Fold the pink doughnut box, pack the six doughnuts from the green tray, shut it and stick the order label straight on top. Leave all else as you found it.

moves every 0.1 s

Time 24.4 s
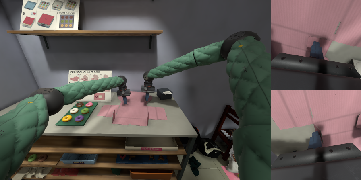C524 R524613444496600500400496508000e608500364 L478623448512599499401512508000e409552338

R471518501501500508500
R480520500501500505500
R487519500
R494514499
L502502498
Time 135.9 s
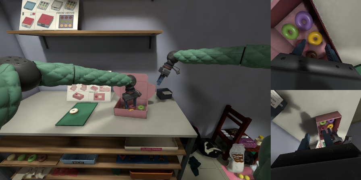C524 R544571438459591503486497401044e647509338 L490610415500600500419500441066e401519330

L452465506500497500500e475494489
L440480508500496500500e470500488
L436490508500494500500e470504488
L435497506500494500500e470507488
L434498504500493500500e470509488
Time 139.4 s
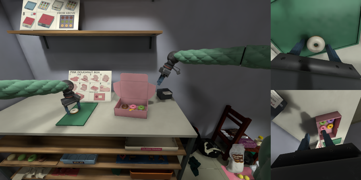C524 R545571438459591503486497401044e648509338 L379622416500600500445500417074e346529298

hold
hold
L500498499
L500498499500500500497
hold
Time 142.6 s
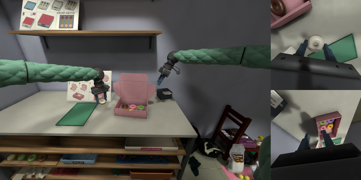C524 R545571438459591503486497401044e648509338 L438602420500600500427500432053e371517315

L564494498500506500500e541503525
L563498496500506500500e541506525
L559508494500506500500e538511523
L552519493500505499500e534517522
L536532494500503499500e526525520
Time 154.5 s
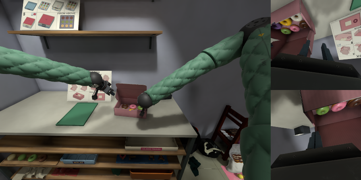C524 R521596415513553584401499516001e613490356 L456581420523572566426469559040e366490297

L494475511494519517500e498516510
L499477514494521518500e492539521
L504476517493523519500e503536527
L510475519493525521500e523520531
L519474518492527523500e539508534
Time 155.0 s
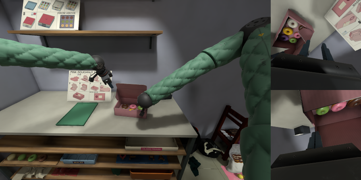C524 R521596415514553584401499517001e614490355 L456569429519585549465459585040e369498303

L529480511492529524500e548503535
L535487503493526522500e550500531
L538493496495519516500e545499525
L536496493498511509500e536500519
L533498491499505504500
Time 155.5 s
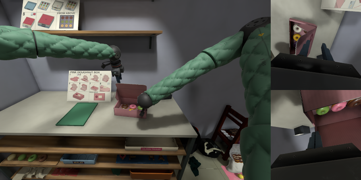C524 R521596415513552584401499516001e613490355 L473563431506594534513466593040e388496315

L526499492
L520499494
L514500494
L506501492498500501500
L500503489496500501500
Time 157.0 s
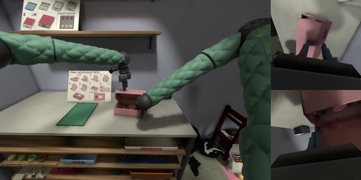C524 R521597416514551585401500516001e612491357 L482575423502599513515486598040e397501322

L500523507493500501500
L501513503492500501500
hold
hold
hold
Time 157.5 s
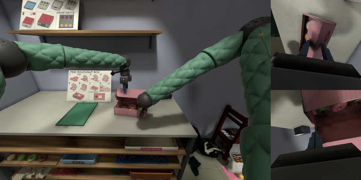C524 R521596415514553584401500517001e612490355 L482581424501600503516497599040e400506325

hold
L499500499
hold
hold
hold
R499499499500499501523
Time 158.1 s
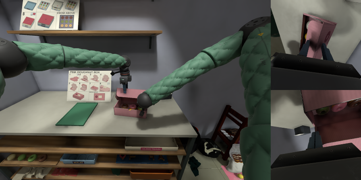C524 R521596415514553584401500517001e612490355 L482581424501600503516496599040e400507325

hold
hold
R500498498
R500498497500501500500
R499500495500502500500
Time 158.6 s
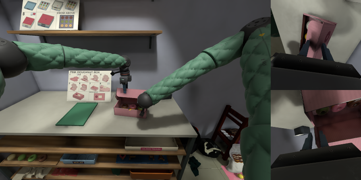C524 R521596415513553584401499516024e613490355 L482581424501600503516496599040e400507325

R499503492499503500500
R500505489495502501500
R504505488492501502500 L499501498502500500500
R510504488490500502500 L499503496505500500500
R515502489490500502500 L499505493508500499500e493499497
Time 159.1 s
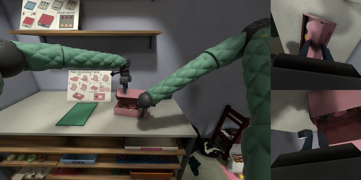C524 R523599410515561578402499519024e616491354 L482582423501600506516494599040e399506324

R519495496493500501500 L498506490510500498500
R523490503 L497509489513500498500
R528486508500500500500 L496513487516499497500
R533485512 L497517486518500497500
R537486517 L497518486519500496500e484493489
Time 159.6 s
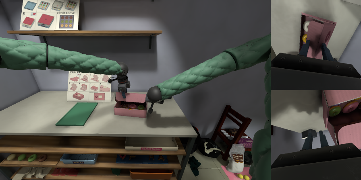C524 R536595412513566574402499519024e634495343 L481588419505595530515469594040e389501318

R538489521500498498500 L498518488519500496500
R538491524501492491500e525508481 L497519489519500496500
R536493525501485484500e517501482 L498519491518500497500
R535492526502479479500e513496482 L497517492516500497500
R535493525502477476500e510493482 L499514494510500498500
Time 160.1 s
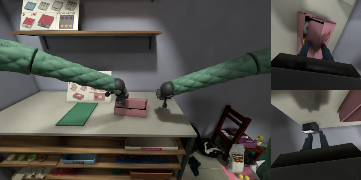C524 R554592425511563577401517500024e648499331 L480598414510580559512440579040e384496313

R536492526503475474500e505487483 L500509495501501500500
R535493525502475474500e499482485 L500506495491502503500
R536492525502475475500e494476487 L499503495483502505500
R537493525502474474500e489474490 L499504494478501505500
R535493525502475475500e485475495 L499504494476500504500
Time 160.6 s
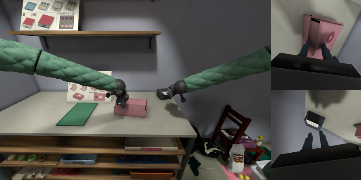C524 R573590439501557582428558461024e649488320 L479602412507589545516454588040e387497315

R533495527502475474500e481478501 L499505494475500504500
R527500528502475475500e480485510 L499505495476500504500
R521505528502474474500 L500505496478500503500
R512509523502475475500 L500506497483500503500
R504510518502477477500 L500506498487500502500
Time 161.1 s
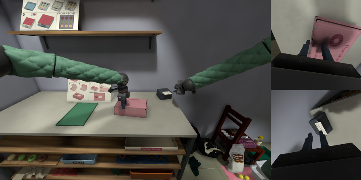C524 R586591453489556582484580443024e640479322 L479606410502600507518493598040e392508323

R499508512502482482500 L500504498492500502500
R498505507501487487500 L499503498495500501500
R499500502501494494500 L499502498
L499500498
R499497498500500500500 L499493498
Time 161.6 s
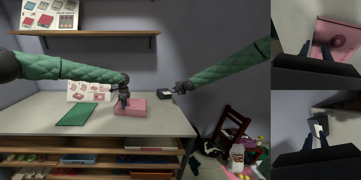C524 R586594457484557580511582444024e637479325 L479608410500600498518502598040e394511325

L499485499e507499502
L498475503e508495501
L496469509500501500500e508497502
L490467520499503498500e506506505
L485472532499505496500e507516510
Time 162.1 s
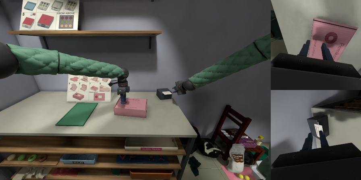C524 R585594457484557580511582444024e637479326 L478596414501600498520502598040e394507324

L480477543499507495500e511524514
L480482546499507495500e516528517
L481484545499507495500e522530519
L483485541500508495500e524530519
R500498498 L485486533500508496500e525527516
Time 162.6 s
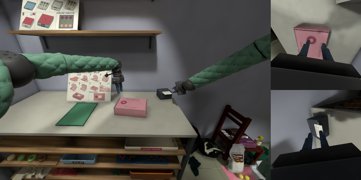C524 R585595457484558580511582443024e637479325 L468587437509599494532502595040e400517329

L488488526500507496500e526525516
L492492518500507495500e523523514
L494495511500506496500
L496497505500504498500
hold
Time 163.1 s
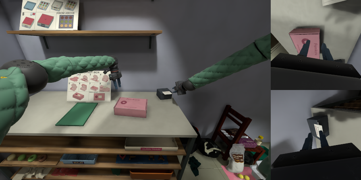C524 R585594457484558580511582443024e637479325 L464584446515598492542501591040e405523333

hold
hold
hold
R499505500
R498514502
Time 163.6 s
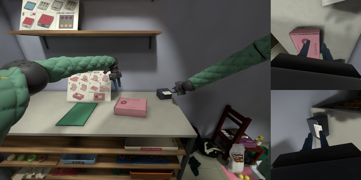C524 R585596458484558580511582443024e637480326 L464584446515599492543501590040e405524333

R497523506500501500500
R496524511
R495517515
R495508516
R496500512
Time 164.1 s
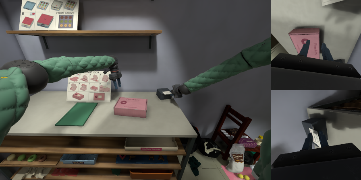C524 R583606464485558580510582443024e637488334 L464584446515599492543501590040e405523332

R498498507
hold
hold
hold
R499498499500500500476
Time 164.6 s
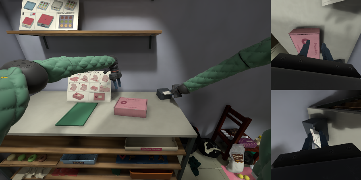C524 R583606466485558580510582443024e636489336 L464584446515599492543501590040e405523333

hold
hold
hold
hold
hold
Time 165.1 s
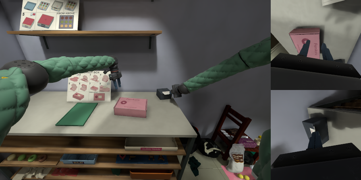C524 R583605466485558580510582443000e636489336 L464584446515599492543501590040e405524333

R499499500501500496500
R499497500503500488500e468487519
R498496500504500482500
R498494500504500480500
R498491500503500483500e459486519
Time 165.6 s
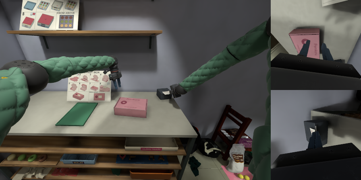C524 R583604465499556583530579447000e622479340 L464584446515598492543501590040e405524333

R499487499503500487500e472492513
R500481497502500495500e494499503
R501474494500500505500e520506491
R502475493500501509500e528511489
R501487496e516513500
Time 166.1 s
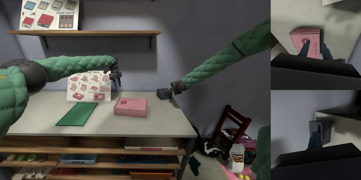C524 R583596464499556583530580447000e623476336 L465583446515599492543500590040e405523333

Re501510509
L498502501500500499500
hold
hold
hold
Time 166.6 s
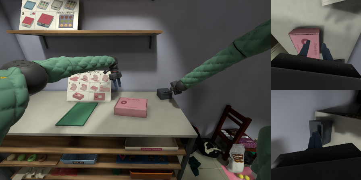C524 R583597464499556583530579447000e625477335 L465584446516598492543500590040e405524332

hold
R501497497
hold
hold
L499498498
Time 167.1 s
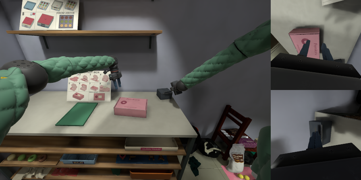C524 R584597464499556583530579447000e625477335 L464584446516598492543500590040e405524333

R500497498
hold
R499492496499501501500
R498482491498504503500e492493499
R489476484497506504500e495491494
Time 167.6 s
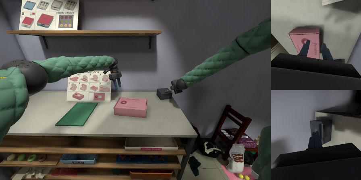C524 R583592462500557582526579445000e624474333 L464584446516598492543500590040e405523332

R476477476497507505500e500495495
R460483469497507505500e507506500
R448490465497507505500e515519508
R442497463496507504500e508522516
R441498464496507504500e498519522
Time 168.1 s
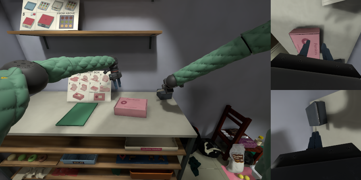C524 R560587446506562578512577438000e629476330 L464584446516598492543500590040e405524333

R439498464496507505500e487513525
R439497463497507505500e483513528
R437497462497507505500e476510531
R439498463497506505500e474513533
R439501467496506505500e470516537
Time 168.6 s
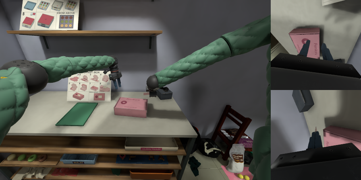C524 R529587428509567573497574433000e622480341 L465584446516598492543500590040e405524333

R442507473496507505500e467522541
R449512483497505504500e469528541
R457516492498503503500e467525537
R469515498e469515527
R477511500e475513522
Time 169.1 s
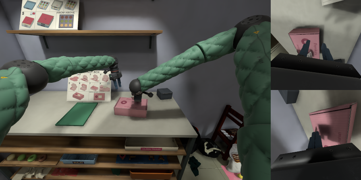C524 R507594422511571570489570430000e607489357 L465584446516598492543500590040e406523332

R487506500e488516516
Re495514511
hold
hold
hold
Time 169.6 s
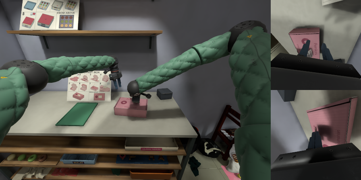C524 R505595422511571570489571430000e606492360 L465584446516598492543500590040e405523333

hold
R499498499
R498499500
R498500500 L499498498
hold
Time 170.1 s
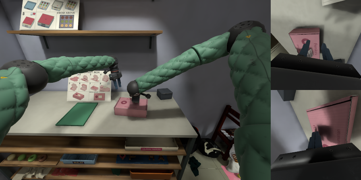C524 R505596423511571570489570430000e605492360 L465584446516598492543500590040e405523333

hold
hold
R500500498499500500500 L506501493498497493473
R500504496496499501500 L514504487496493486500
R499507495493499501500 L520508481495492482500
R498508494491500501500 L526509476494492481500e480528499
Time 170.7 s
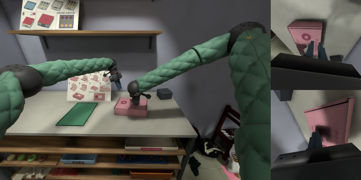C524 R505598422509575566489567426000e606493360 L470586442531594490536498593013e398528332

R498509493490500501500 L532512472494492481500e480529499
R499509493489500502500 L536515471494491481500e480531498
R500508494489500502500 L537519474495492481500
R500507496490500501500 L534522480495492482500
R499506498492500501500 L527523487495492483500
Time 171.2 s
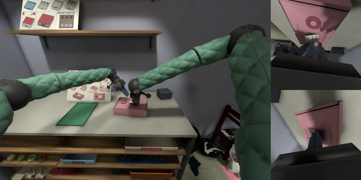C524 R504603420508586551487552415000e608495361 L487594430561578488521498598013e385541329

R499505499494500501500 L521521492495493485500
L514515496497496490500
R500499498 L511510496e508518504
L506503497
L502500498
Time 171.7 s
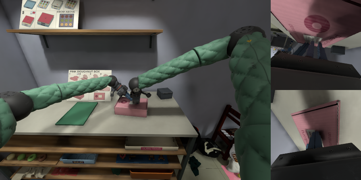C524 R505603419507588546487547413000e609496361 L495601428572568489515500599013e383551329

L499498499
hold
hold
hold
L500503498
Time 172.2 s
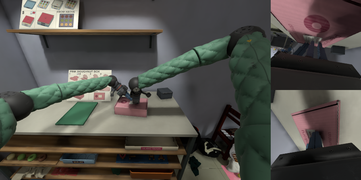C524 R504603420507588547487547413000e608496361 L494601428572568489515500599013e384551329

L500507498
L499509498
L499507499
L499504499
hold
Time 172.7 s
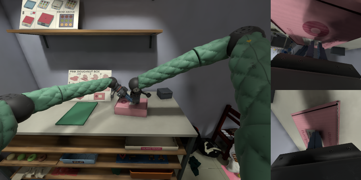C524 R504603420507588546487547413000e608496361 L494604428572568489515500599013e383554329

hold
hold
R499497499500500500514
hold
hold
hold
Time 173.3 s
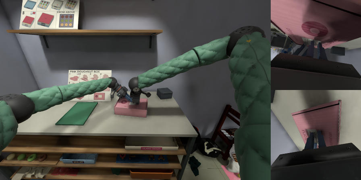C524 R504603420507588546487547413014e608496362 L494604428573568489515500599013e383554329

R500496497
R499492495
R499488493
R499485492
R499483491
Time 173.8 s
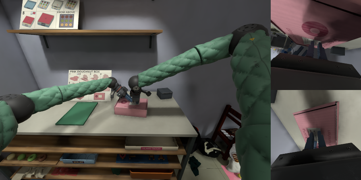C524 R504600418507588546487547413014e609494360 L494604428573568489515500599013e383554329

R499480490
R506478489
R518477490
R532478493e534507484 L501500498
R544481496e545515480 L501495498
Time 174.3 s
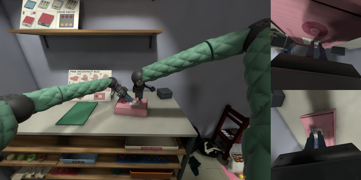C524 R511589414507588547487547413014e619492353 L494604428572568489515500599013e384554329

R550484498e547519478 L501492498501500506500
R549484499e544520477 L499492497503500517500
R543485498e537519480 L498494495505500525500e528450507
R536487497e529518484 L496495494505500528500e534447507
R527490498e521515489 L495497494505499529500e539450506
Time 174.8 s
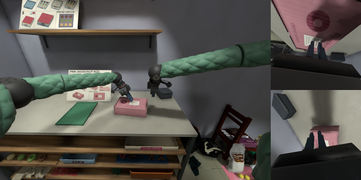C524 R534582413506588546487547413014e643502339 L494602427550586493515499599013e390535330

R518494499 L494498495505499530500e544455505
R510496500 L494498495505500529500e548459505
L496497496505500529500e553465505
L498497497504500523500e547475505
R500498498 L500498498503500512500
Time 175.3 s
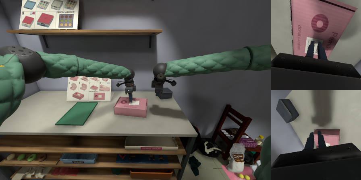C524 R539581413507588546487547413014e647505336 L491602425504600501515498599013e410512330

L498498499501500504500
L498499498
hold
L505501496500500500487
L515504493
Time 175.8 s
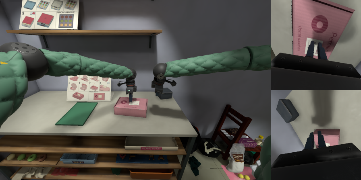C524 R539581413507588546487547413014e647505336 L492603425500600502515498599011e412511330

L518507492
L514507494
L506506497
L502506498
L500504498
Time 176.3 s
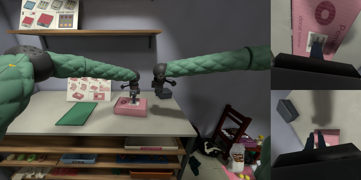C524 R539581413507588546487547413014e647505336 L497607423500600502515498599000e415513332

L499502498
L504499498
L513493496e516505504
L517492496e518504504
L514495496e516506505
